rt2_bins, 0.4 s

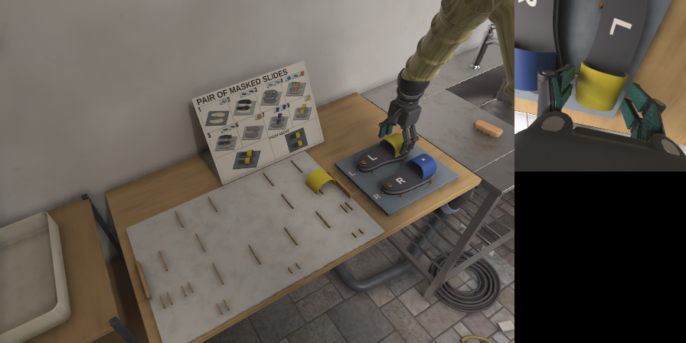R 375 -836 78, 0 0 -100, 79 -61 0, 86. Base. Camera 392 133 853, 33 -62 -71, -91 -41 -7

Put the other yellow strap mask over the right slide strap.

0 150 154 161 129 128 130 90 128 128 128
